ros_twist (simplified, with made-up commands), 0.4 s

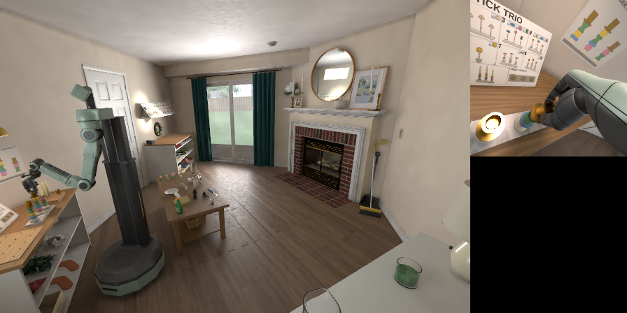R 232 -509 217, -1 0 -100, -9 -100 0, 13, tips 17 33 150, 22 77 150, 8 54 84, -14 50 74. Base. Camera 1353 1292 853, -94 -16 -29, -15 99 -4

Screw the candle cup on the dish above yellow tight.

twist: {linear: {x: 0.000, y: 0.000, z: 0.000}, angular: {x: 0.00, y: 0.00, z: 0.00}}
gripper: {position: 0.020}
thumb: {thumb_x: -0.015, thumb_y: -0.057, thumb_z: 0.011}
index: {index_x: -0.004, index_y: 0.054, index_z: 0.013}
middle: {middle_x: 0.000, middle_y: 0.000, middle_z: 0.000}
ring: {ring_x: 0.000, ring_y: 0.000, ring_z: 0.000}
cmd_vel: {linear: {x: 0.000, y: 0.000}, angular: {z: 0.000}}
